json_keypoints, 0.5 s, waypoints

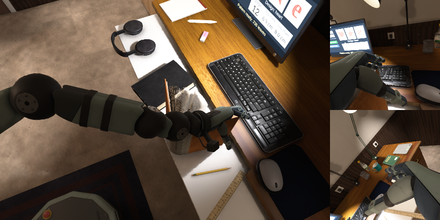R 524 -208 453, 85 50 -17, 43 -84 -32, 81, tips 13 -10 103, 18 89 104, 3 90 105, -11 90 102. L 773 19 251, 50 -49 -72, -82 -54 -20, 81, tips 13 10 103, 18 -89 104, 3 -90 105, -11 -91 102. Camera 512 -122 814, 16 44 -88, 92 -39 -2
{"right": {"points": [421.9, -267.7, 473.4, 502.3, -165.4, 469.2, 545.8, -250.4, 437.4], "thumb": [12.5, -10.3, 103.3], "index": [17.8, 89.0, 104.3], "middle": [3.3, 89.6, 105.3], "ring": [-10.6, 89.9, 102.2]}, "left": {"points": [713.0, 78.0, 337.1, 731.6, -7.9, 241.1, 813.9, 46.2, 261.4], "thumb": [12.6, 10.3, 103.3], "index": [17.7, -89.0, 104.3], "middle": [3.4, -89.5, 105.3], "ring": [-10.7, -90.6, 102.0]}}

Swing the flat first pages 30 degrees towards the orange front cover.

{"right": {"points": [421.9, -267.6, 473.4, 502.3, -165.3, 469.2, 545.8, -250.4, 437.6]}, "left": {"points": [700.9, 36.7, 337.3, 709.3, -50.6, 241.2, 797.4, -6.3, 261.3], "ring": [-10.6, -90.1, 102.1]}}
